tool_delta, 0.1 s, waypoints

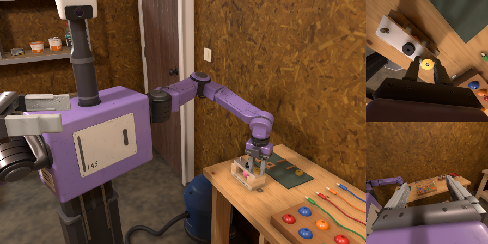R -213 186 452, 97 7 22, 23 -4 -97, 94. L 285 671 982, 0 100 0, 84 0 -54, 37. Base. Camera 757, -1 42 91, 100 2 0

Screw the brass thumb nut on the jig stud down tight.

R500500500500500500500 L499501501500500509463 B500500500
